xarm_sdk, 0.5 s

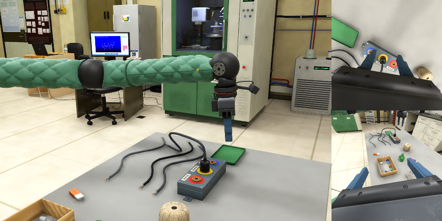R 585 -175 1048, 43 83 -35, 90 -36 24, 110. L 1077 422 975, 11 2 -99, 15 -99 0, 58. Camera 1206 -499 1303, -33 91 -27, 94 34 -1
right.set_servo_cartesian([585.2, -174.6, 1048.4, 145.2, -64.8, 100.3])
right.set_gripper_position(850)
left.set_servo_cartesian([1076.7, 421.7, 974.8, 180.0, -6.1, 8.8])
left.set_gripper_position(445)

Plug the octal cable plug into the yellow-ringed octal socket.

right.set_servo_cartesian([585.8, -174.5, 1048.1, 145.2, -64.7, 100.3])
left.set_servo_cartesian([1079.7, 422.6, 1001.5, 179.9, -8.3, 8.9])
